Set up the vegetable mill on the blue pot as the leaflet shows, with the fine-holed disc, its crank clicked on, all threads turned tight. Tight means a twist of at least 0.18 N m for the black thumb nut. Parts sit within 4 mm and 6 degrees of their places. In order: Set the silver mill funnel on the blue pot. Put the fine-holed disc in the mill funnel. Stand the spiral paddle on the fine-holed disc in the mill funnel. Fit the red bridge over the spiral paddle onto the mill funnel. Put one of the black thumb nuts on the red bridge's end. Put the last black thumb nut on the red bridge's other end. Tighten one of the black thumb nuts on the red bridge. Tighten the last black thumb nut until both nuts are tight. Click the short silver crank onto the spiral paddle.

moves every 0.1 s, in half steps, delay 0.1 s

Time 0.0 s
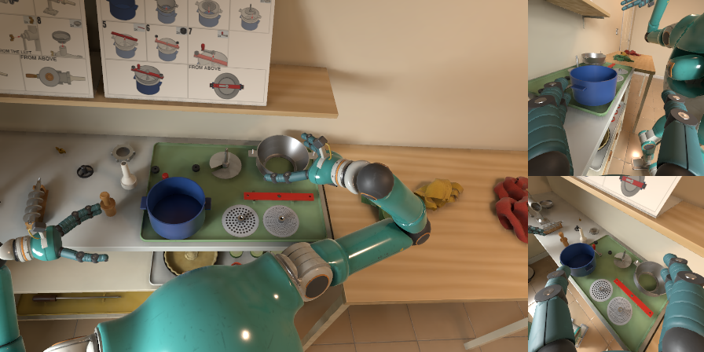C552 R539665394438550561564487576126t500425646i512574647m488574647e623693368 L423718363593507536537497407126t500575645i512426647m488426647e389754281

hold
R501492497e494498513 L500492500
R502474496503500501500e487486526 L502472499503500501500e504476502
R503456494e484470528 L502454499504500502500e506458503
R503448494503500501500e486458524 L501446497e506446503
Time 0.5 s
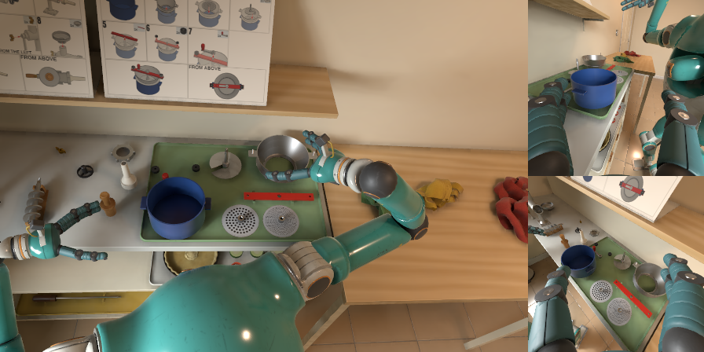C552 R540661393438549561564486576126t500425646i512574647m488574647e621692371 L423713362593507536537498407126t500575645i512426647m488426647e389752282

R502448496e487454517 L499446498e507444501
R500458500e490460510 L500458500e510446497
R497474506497500499500e492472502 L499478503497500499500e515452489
R494494510495500498500e491490505 L499500503496500498500e514468488
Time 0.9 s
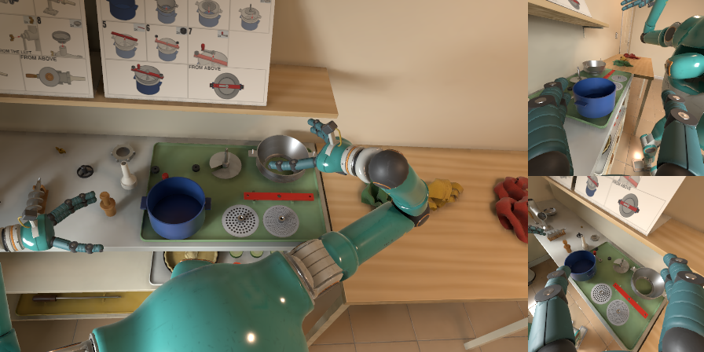C552 R540650393437548561563486576126t500425646i512574647m488574647e618681375 L423702362593507536537498407126t500575645i512426647m488426647e391738282

R496506509e491502508 L499512503e507490492
L498510501497500499500e501504497
hold
R501496497
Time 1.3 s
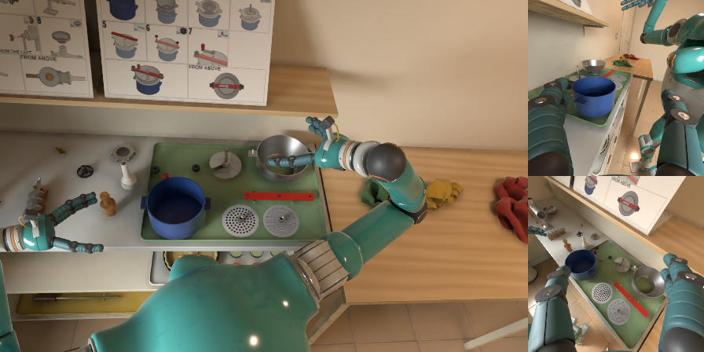C552 R539651394438550560563487576126t500425646i512574647m488574647e617682376 L423704363593507536536496407126t500575645i512426647m488426647e393737280

L502496499t500497500i500503500m500503500
L506492490t500489500i500511500m500511500
L512486477t500488500i500512500m500512500
L521476460t500489500i500511500m500511500
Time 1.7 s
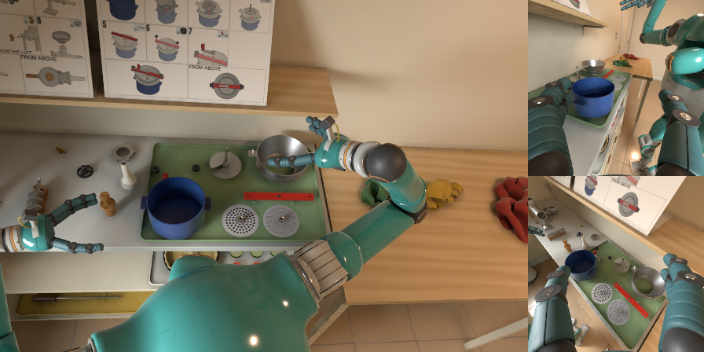C552 R539651394438550560563487576126t500425646i512574647m488574647e617682376 L424703361593507536536497407118t500569646i512433647m488433647e392737280

L528468445t500492500i500511500m500511500
L531466441t500494500i500511500m500511500
L528468447t500495500i500511500m500511500
L521476460t500494500i500511500m500511500
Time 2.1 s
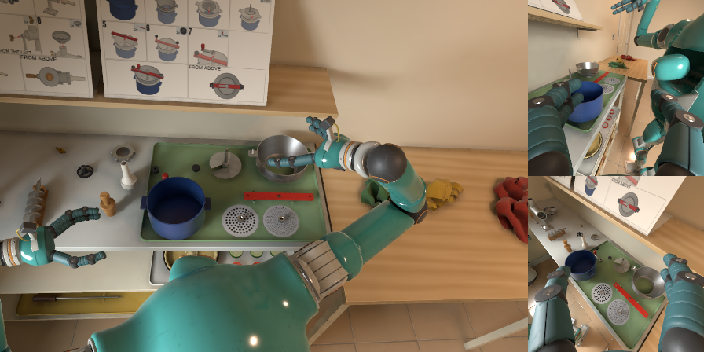C552 R539651394438550560563487576126t500425646i512574647m488574647e617682376 L430696349593507536537497407093t500558646i512448647m488448647e393738271

L515484473t500493500i500511500m500511500
L508492486t500492500i500511500m500511500
Lt500492500i500511500m500511500
Lt500491500i500512500m500512500
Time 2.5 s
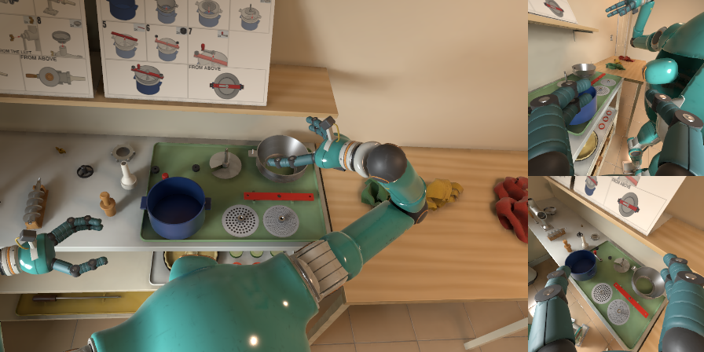C552 R539651394438550560563487576126t500425646i512574647m488574647e617682376 L433694345593507536537496407074t500550646i512459647m488459647e393738268

L500500500t500491500i500512500m500512500
Lt500491500i500512500m500512500
Lt500490500i500506500m500506500
Lt500489500i500505500m500505500 B500501498
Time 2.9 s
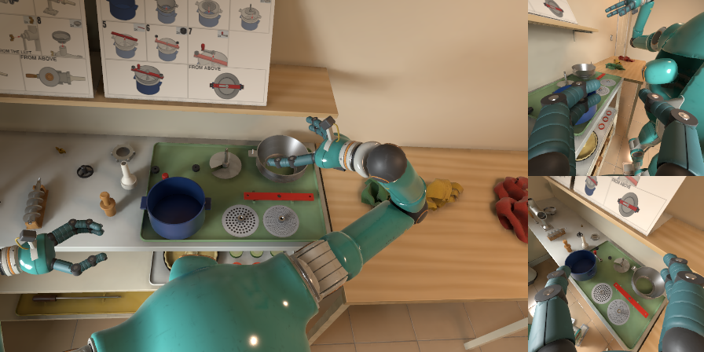C552 R539651394438550560563487576126t500425646i512574647m488574647e617682376 L433694345593507536536497407049t500539646i512473647m488473647e393738268

Lt500488500 B501504491
Lt500491498i500508498m500508498 B503508478
Lt500497500i500501500m500501500 B504513465
Lt500497500 B505517454
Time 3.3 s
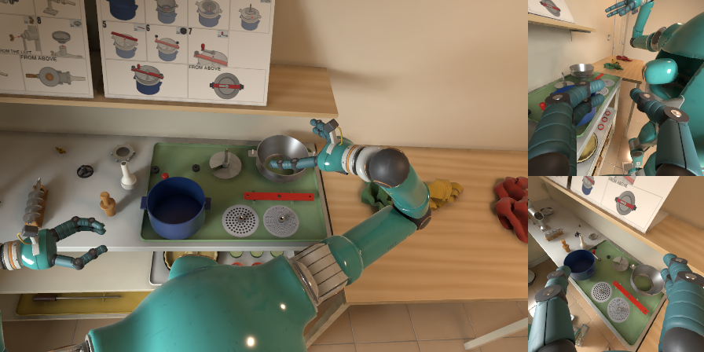C552 R542651392440550563567487573126t500425646i512574647m488574647e618682372 L433694347594507532532497405033t500528645i512477646m488477646e391738271

B507521443
Li500498500m500498500 B508524435
B509527429
B510528425
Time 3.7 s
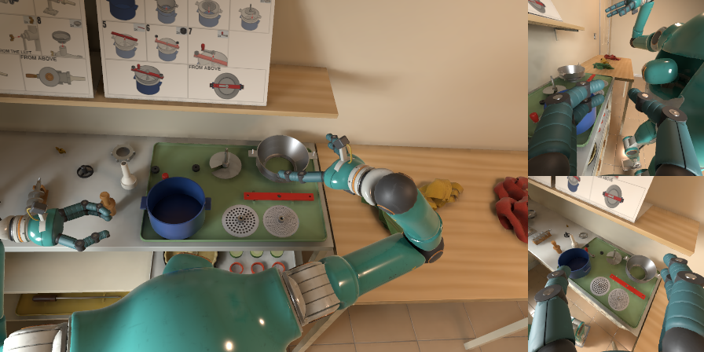C552 R548651382452550573579487561126t500425646i512574647m488574647e620682350 L433694357599507515515497401033t500526646i512476647m488476647e380738288

B510529423
B510528424
B510526428
B509525433
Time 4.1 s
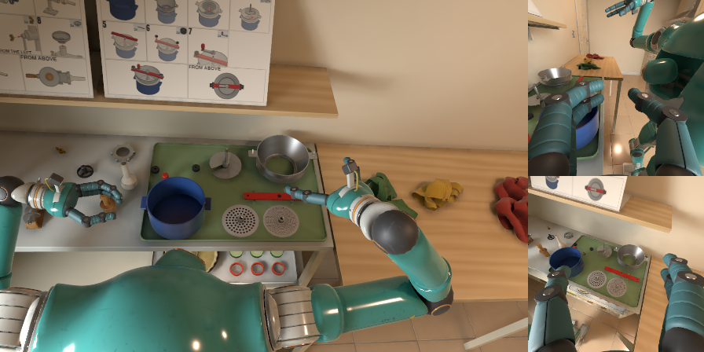C552 R553651368470550582590487541126t500425646i512574647m488574647e616682321 L436694370599507492492497400033t500526646i512475647m488475647e368738315

B507522442
B506518451
B505514462
B503510473
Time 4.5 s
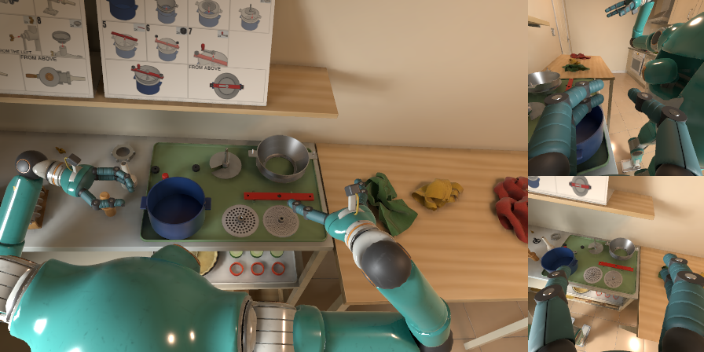C552 R555651357484550585596487525126t500425646i512574647m488574647e609682298 L440694379597507475475497403033t500526646i512475647m488475647e364738337

B501505486
hold
hold
hold
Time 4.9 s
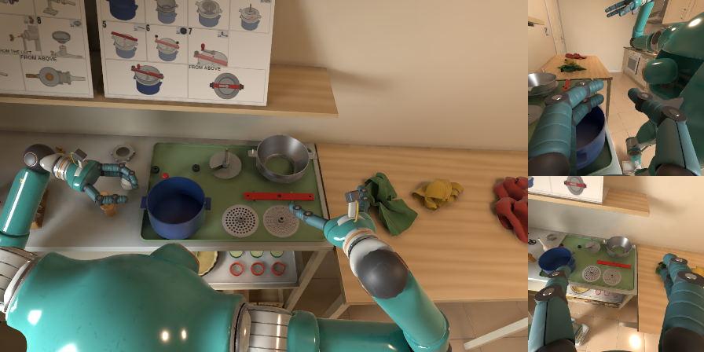C552 R556651354488550586597487522126t500425646i512574647m488574647e606682292 L441694380596507472472497404033t500526646i512475647m488475647e364738344

hold
hold
hold
hold
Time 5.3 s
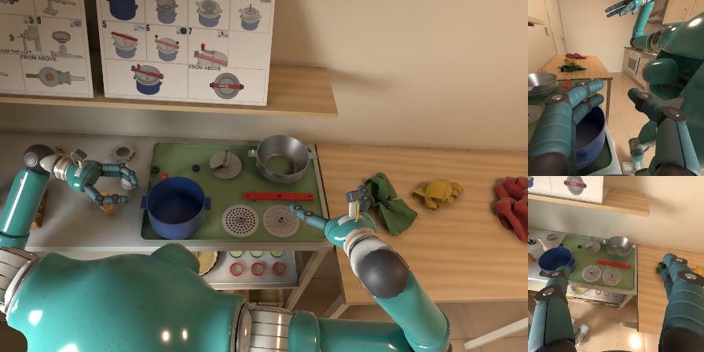C552 R556651354487550586597487522126t500425646i512574647m488574647e607682292 L441694380596507472472497404033t500526646i512475647m488475647e364738344

R506512519496498505500t500505500i500495500m500495500
R511526540492496509500t500512500i500488500m500488500
R517542562486496515500
R519552574482496522500t500510499i500490499m500490499
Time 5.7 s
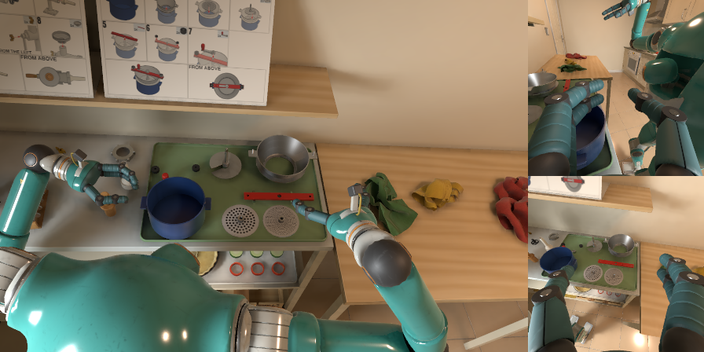C552 R557655360483553583597493524116t500433646i512566647m488566647e606684293 L441694380596507472472497404033t500526646i512475647m488475647e364738344

R519560579482500524500t500507499i500489499m500489499
R518564580481502527500t500506500i500489500m500489500
R515564579479504528500t500506500i500488500m500488500
R513566580479506528500t500506500i500487500m500487500
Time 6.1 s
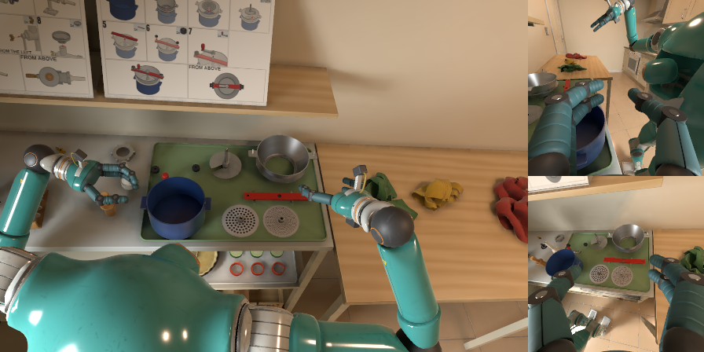C552 R562670379471561573596518523092t500443646i512551647m488551647e605690294 L441694380596507472472497404033t500526646i512475647m488475647e364738344

R512566578479508528500t500507500i500488500m500488500
R514564577476508527500t500508500i500488500m500488500
R513564575476508527500t500509500i500488500m500488500
R513562575477508525500t500509500i500488500m500488500
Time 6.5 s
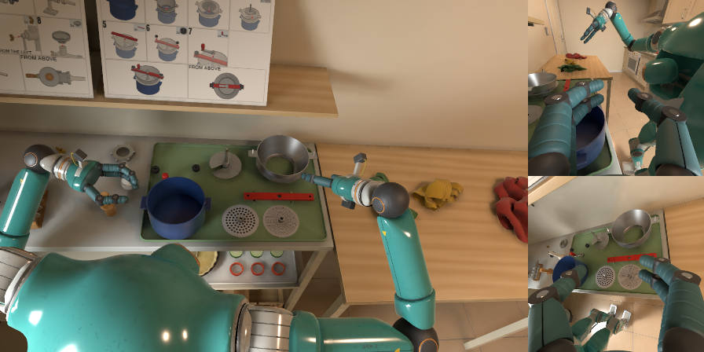C552 R564682394462566565592537515072t500450646i512539647m488539647e605690298 L441694380596507472472497404033t500526646i512475647m488475647e363738344

R513564575477510525500t500509500i500488500m500488500
R513562575474510524500t500509500i500489500m500489500
R511564576473510522500t500512500i500495500m500495500
R512564578473510522500t500512500i500496500m500496500e472526580
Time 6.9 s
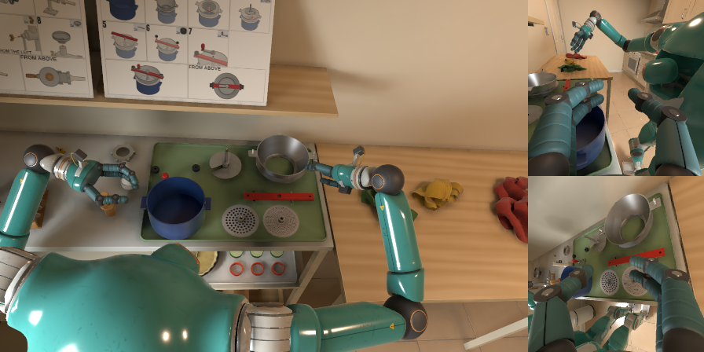C552 R567696410453569555583555501048t500461646i512526647m488526647e604691310 L441694380596507472472497404033t500526646i512475647m488475647e363738344

R512566578472510520500t500512500e465526584
R513568580474508519500t500504499i500496499m500496499
R515568579475508517500t500519494i500484495m500484495
R514568577474508515500t500504499i500498499m500498499
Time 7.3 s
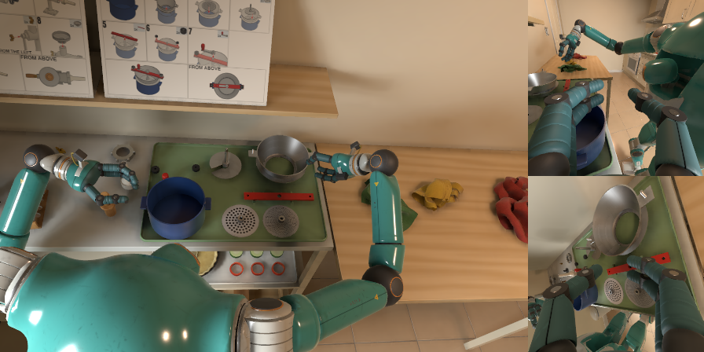C552 R569711427445571544573566484033t500472645i512522646m488522646e596696329 L441694380596507472472497404033t500526646i512475647m488475647e364738344

R511556568476506511500t500518494i500488496m500488496
R510548559482504508500t500495503i500508503m500508503
R511540547487502505500
R509532536490500503500i500509503m500509503
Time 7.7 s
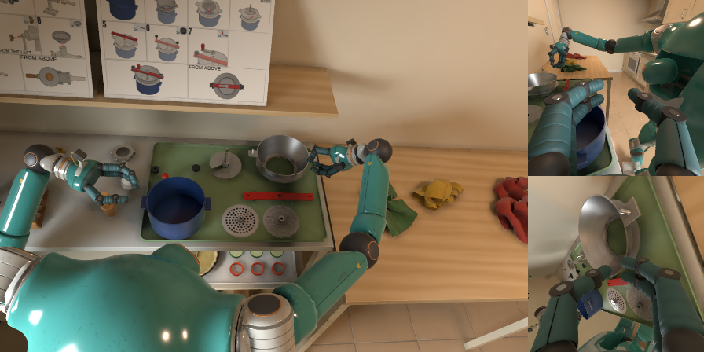C552 R571723440440573533566569471016t500483643i512516645m488516645e585693348 L441694380596507472472497404033t500526646i512475647m488475647e364738344

R507522524494500501500
R502512512
R503506505
hold
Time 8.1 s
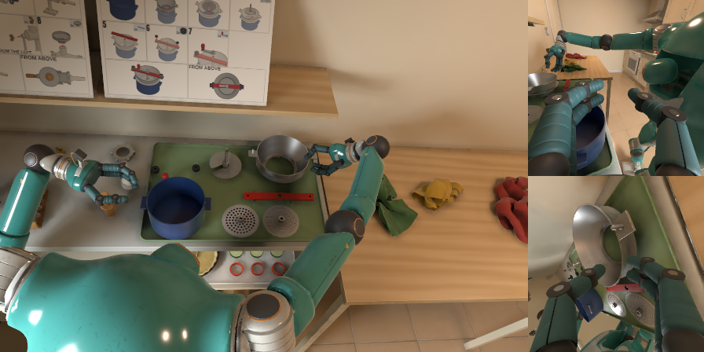C552 R572727444439573530566568468029t500476645i512523647m488523647e575687359 L441694380596507472472497404033t500526646i512475647m488475647e364738344

hold
hold
R498514504
R492526507
R489534509
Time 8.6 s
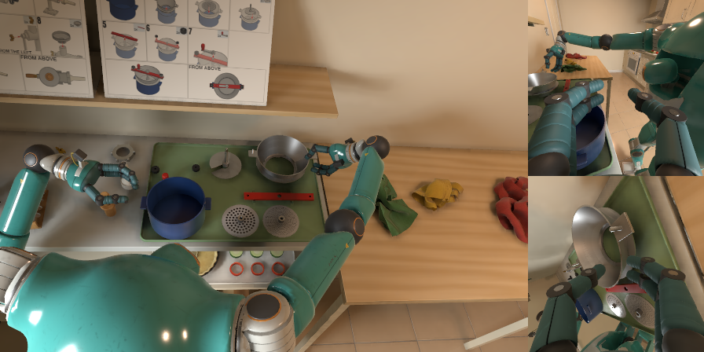C552 R572728445439573530566568468029t500476645i512523647m488523647e575686360 L441694380596507472472497404033t500526646i512475647m488475647e364738344

R489534509t500504500i500496500m500496500
R490530506t500505500i500495500m500495500
R493524504t500505500i500495500m500495500
R497514502t500505500i500495500m500495500
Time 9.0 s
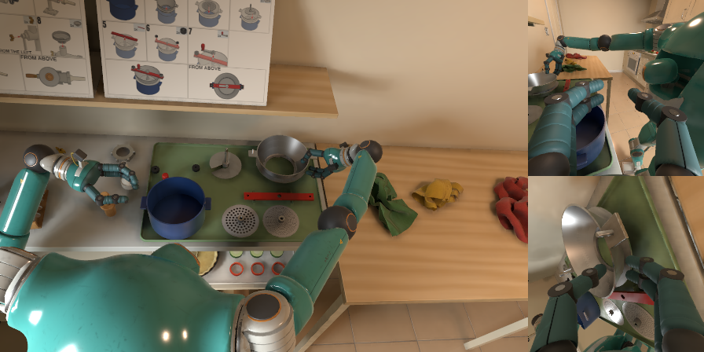C552 R569735446439573530566568468024t500479645i512520647m488520647e571688362 L441694380596507472472497404033t500526646i512475647m488475647e364738344

Rt500505500i500495500m500495500
Rt500505500i500495500m500495500
Rt500505500i500495500m500495500
Rt500505500i500495500m500495500
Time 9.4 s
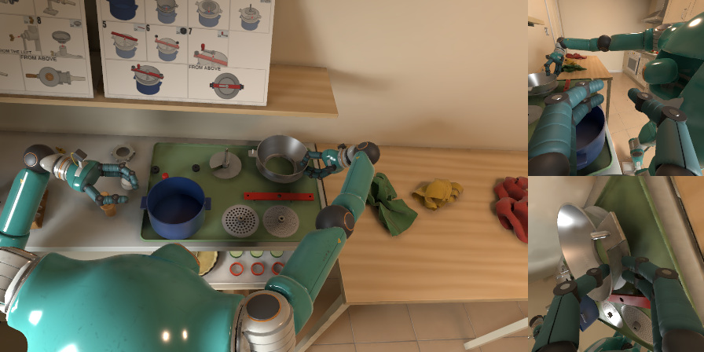C552 R569737447439573530566568468012t500485645i512514647m488514647e570688363 L441694380596507472472497404033t500526646i512475647m488475647e364738344

Rt500505500i500495500m500495500
Rt500505500i500495500m500495500
Rt500505500i500495500m500495500
Rt500501500i500497500m500497500
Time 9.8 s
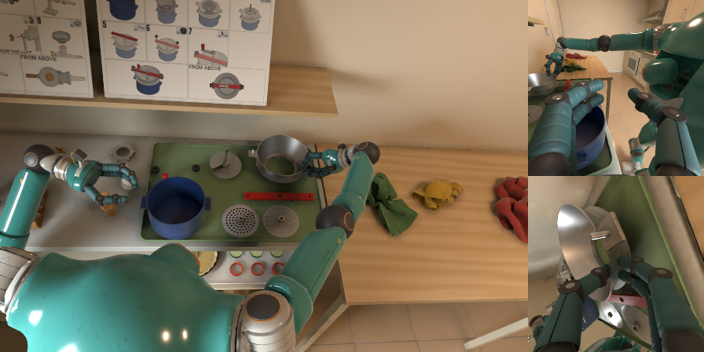C552 R569737447439573530566568468002t500490646i512509647m488509647e570688363 L441694380596507472472497404033t500526646i512475647m488475647e364738344

Rt500517490i500487493m500486493
Rt500533476i500475484m500474484
Rt500542463i500467476m500465475
Rt500540465i500468479m500466477
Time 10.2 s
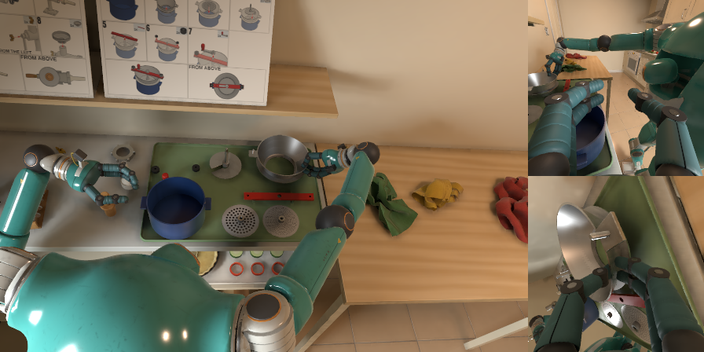C552 R569737447439573530566568468000t500493645i512505645m488506646e570688363 L441694380596507472472497404033t500526646i512475647m488475647e364738344

R500494500t500540465i500468479
R497474499
R494454497
R483444487500500504500
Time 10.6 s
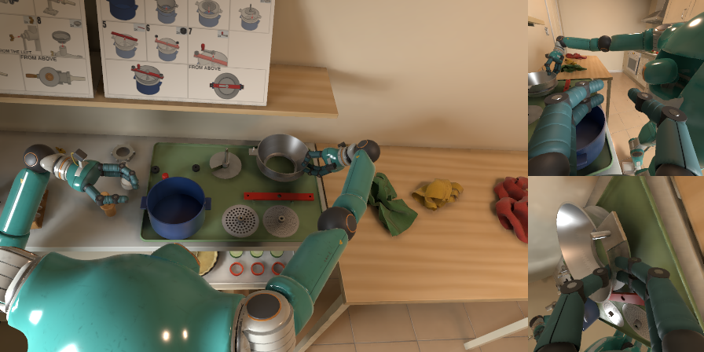C552 R569734447440574530566567468000t500493644i512505645m488506646e571688362 L441694380596507472472497404033t500526646i512475647m488475647e364738344

R471444477
R457448469
R443452461
R428458451e532538452
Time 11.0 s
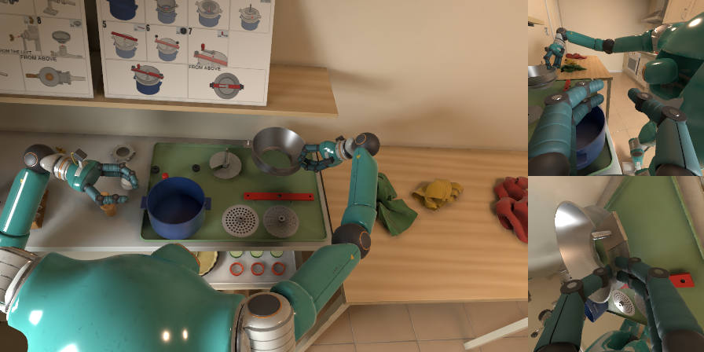C552 R562723442439574530566568467000t500493644i512505645m488506646e580692353 L441693380596507472472497404033t500526646i512475647m488475647e364738344

R420462444
R414466441
R413470439
R410474438500498504500
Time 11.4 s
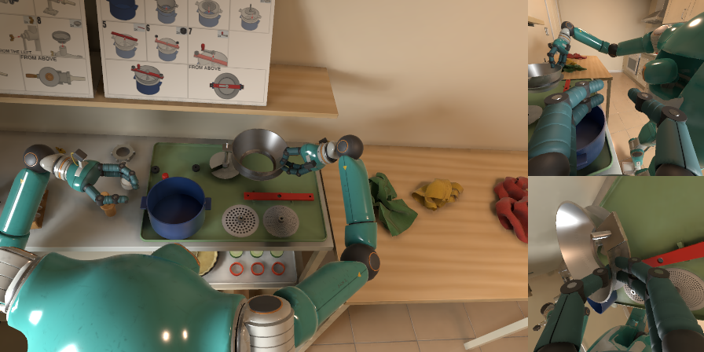C552 R542715428439574530566568467000t500493644i512505645m488506646e587700342 L441694380596507472472497404033t500526646i512475647m488475647e364738344

R412478438
R410478438
R412478438502500503500
R410482438
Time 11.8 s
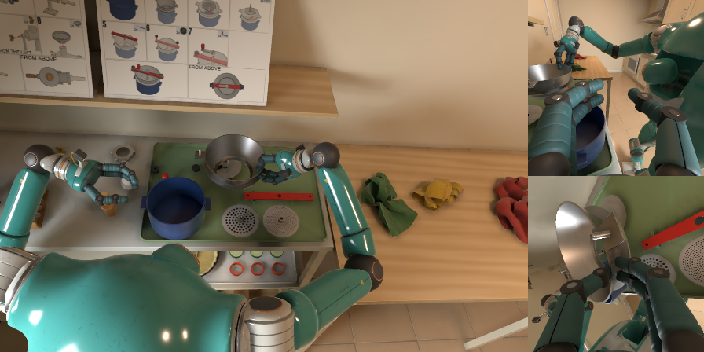C552 R525711417439573530566568467000t500493644i512505645m488506646e589702339 L441694380596507472472497404033t500526646i512475647m488475647e364738344

R413486439
R411488440
R410492438e479516516
R413496439
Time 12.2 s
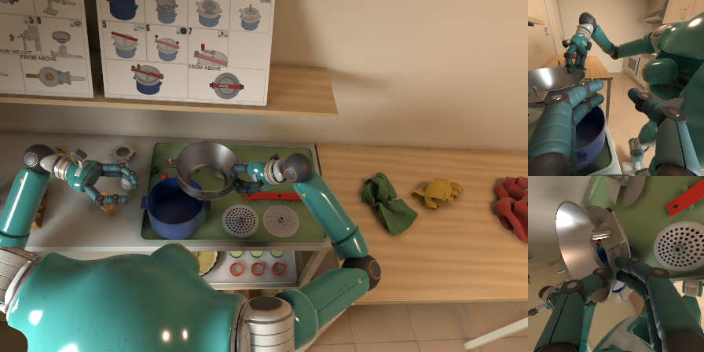C552 R505709404439573531565568468000t500493644i512505645m488506646e588703339 L441694380596507472472497404033t500526646i512475647m488475647e364738344

R417500443
R428502451500500500500
R450502464
R469500478
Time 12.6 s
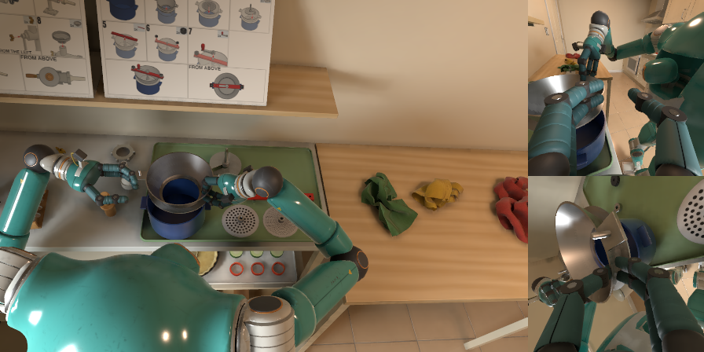C552 R489709393440573531566568467000t500493644i512505645m488506646e582705345 L441694380596507472472497404033t500526646i512475647m488475647e364738344

R485500490
R494498494
hold
R500498500500500504500
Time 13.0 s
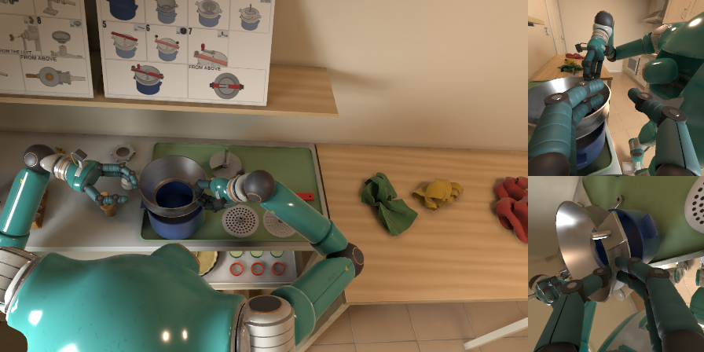C552 R486709390440574531566568467000t500493644i512505645m488506646e580706347 L441694380596507472472497404033t500526646i512475647m488475647e364738344

hold
hold
hold
R501518502502498499500
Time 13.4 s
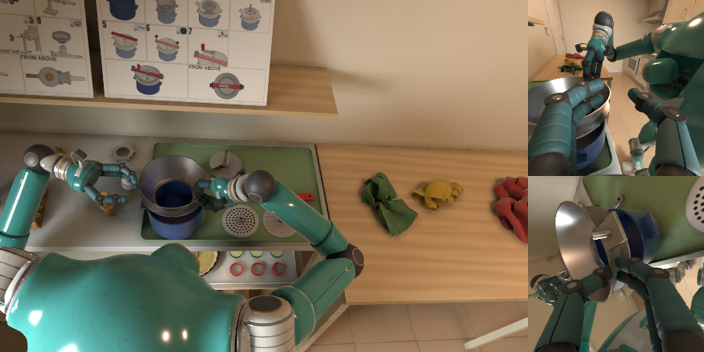C552 R486709391439573531565568467000t500493644i512505645m488506646e580706347 L441694380596507472472497404033t500526646i512475647m488475647e364738344

R503538501502498496500
R503540501
R501528502502500499500
R501522502
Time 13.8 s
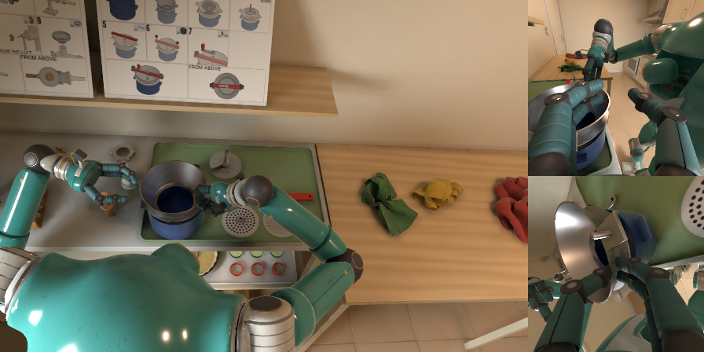C552 R486716391441574530567567468000t500493644i512505645m488506646e580709345 L441694380596507472472497404033t500526646i512475647m488475647e364738344

R500516500
R502518499
R502520499
R502512499
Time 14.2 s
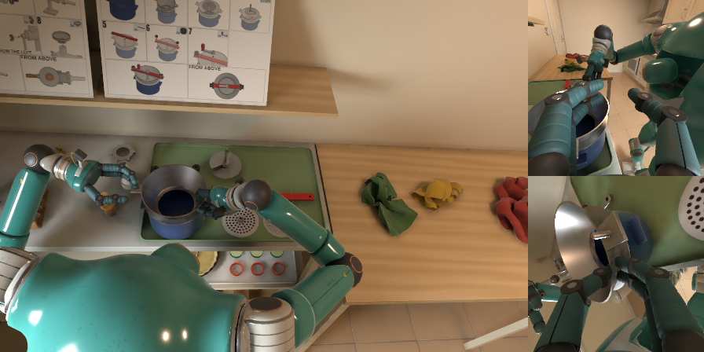C552 R486721391441575530568566468000t500493644i512505645m488506646e580711343 L441694380596507472472497404033t500526646i512475647m488475647e364738344

R500502500
hold
hold
R500498500500500500500t500523485i500483491m500481490
Rt500499500i500499500m500499500
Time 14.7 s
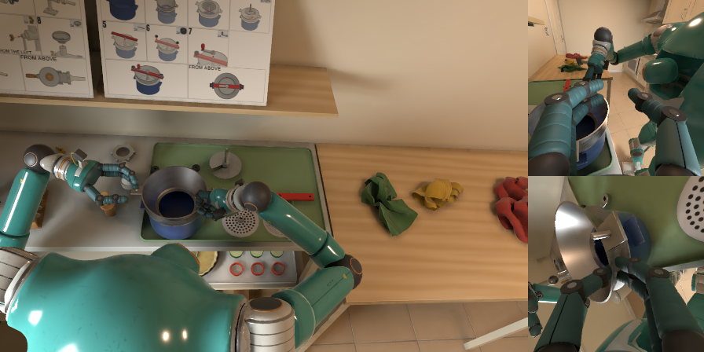C552 R486722391441575530568566468000t500493644i512505645m488506646e580712342 L441694380596507472472497404033t500526646i512475647m488475647e364738344

Rt500498500i500501500m500501500
Rt500498500i500503500m500503500
Rt500498500i500504500m500504500
R502496499t500493500i500509500m500508500
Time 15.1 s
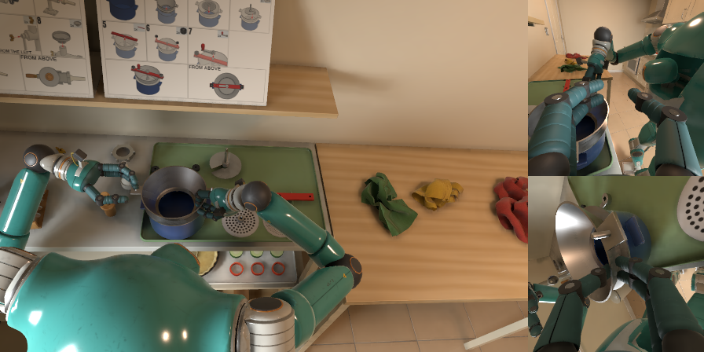C552 R486722391441575530568566468001t500490645i512507646m488508646e580712343 L441694380596507472472497404033t500526646i512475647m488475647e364738344

R509476495t500488500i500512501m500512500
R518456492t500496500i500505501m500504500
R527450491499500498500t500491500i500510500m500509500
R535454492500498496500i500507500
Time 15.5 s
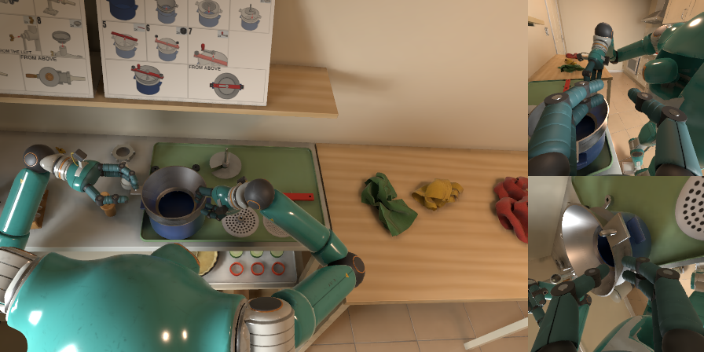C552 R488717390441575531568566468019t500481645i512517646m488517646e582709343 L441694380596507472472497404033t500526646i512475647m488475647e364738343

R545472498498496492500
R559492506498496488500
R574518513496494481500
R584534519496492477500
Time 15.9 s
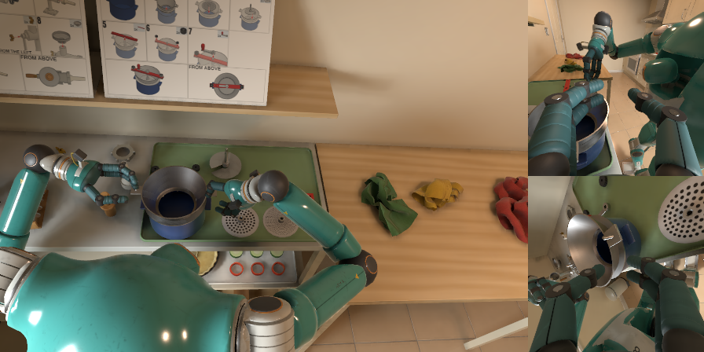C552 R498711390445578529572562469030t500476645i512523646m488523646e587702341 L441694380596507472472497404033t500526646i512475647m488475647e364738343

R588544521495490475500
R589550523495490475500
R589554523494492473500
R586554522494492473500
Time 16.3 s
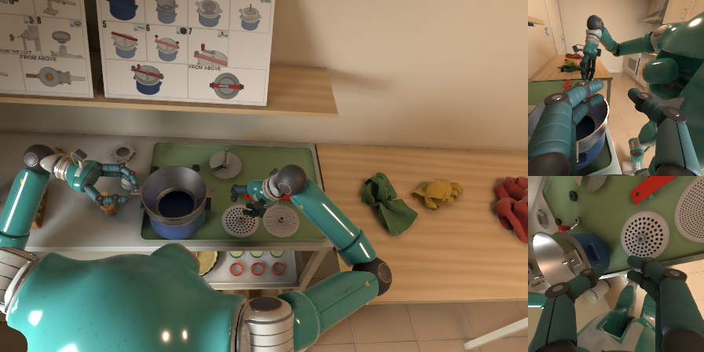C552 R519721394459589521585545472031t500475645i512524646m488523646e594698333 L441694380596507472472497404033t500526646i512475647m488475647e364738343

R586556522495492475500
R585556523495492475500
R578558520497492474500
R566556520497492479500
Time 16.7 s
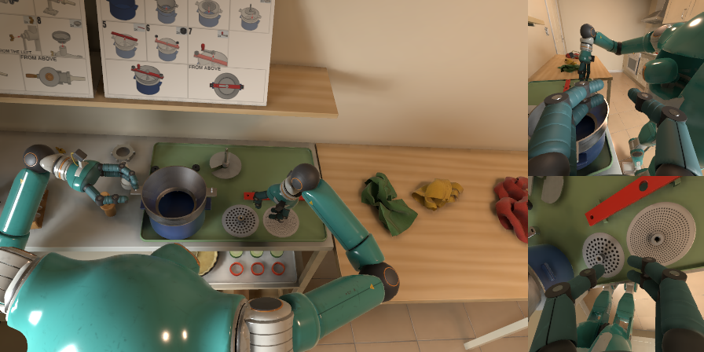C552 R538734399476596515593527476031t500475645i512524646m488523646e595696331 L441694380596507472472497404033t500526646i512475647m488475647e364738343

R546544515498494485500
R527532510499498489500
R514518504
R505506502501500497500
